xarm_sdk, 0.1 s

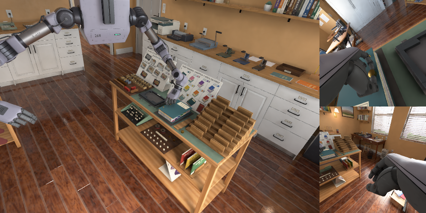R 419 -479 307, -19 49 -85, 81 57 15, 14, tips 15 32 125, 22 62 125, 5 61 126, -11 40 66, -27 37 60. L 265 403 51, 1 1 -100, -34 94 0, 7, tips 16 -31 108, 22 -61 108, 5 -45 63, -12 -43 56, -28 -40 51. Base. Camera 1247 -357 867, -68 46 -56, 51 86 8
right.set_servo_cartesian([419.1, -478.8, 306.9, 170.1, -30.4, 130.0])
right.set_gripper_position(124)
right.move_thumb(14.9, 32.3, 124.6)
right.move_index(21.8, 61.8, 125.4)
right.move_middle(5.0, 61.0, 125.6)
right.move_ring(-11.3, 40.3, 65.5)
right.move_little(-27.0, 37.4, 59.9)
left.set_servo_cartesian([265.1, 402.7, 50.6, 179.8, 0.5, -160.0])
left.set_gripper_position(62)
left.move_thumb(15.7, -31.2, 107.7)
left.move_index(22.2, -61.5, 108.4)
left.move_middle(5.0, -44.8, 63.0)
left.move_ring(-11.8, -43.1, 55.9)
left.move_little(-27.8, -40.2, 51.0)
base.move(0.0, 0.0, 0.0)

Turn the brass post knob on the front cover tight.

right.set_servo_cartesian([419.5, -478.9, 307.0, 170.1, -30.4, 130.0])
right.set_gripper_position(123)
right.move_thumb(14.9, 32.1, 124.7)
right.move_index(21.7, 62.2, 125.7)
right.move_ring(-11.5, 40.3, 65.6)
right.move_little(-27.0, 37.4, 60.0)
left.set_servo_cartesian([267.1, 402.4, 51.0, 180.0, 0.3, -173.2])
left.set_gripper_position(0)
left.move_thumb(16.2, -33.1, 106.7)
left.move_index(22.2, -59.5, 107.4)
left.move_middle(5.0, -44.3, 63.4)
left.move_ring(-11.7, -42.9, 55.9)
left.move_little(-27.5, -40.2, 51.1)
base.move(0.2, 0.1, 0.0)
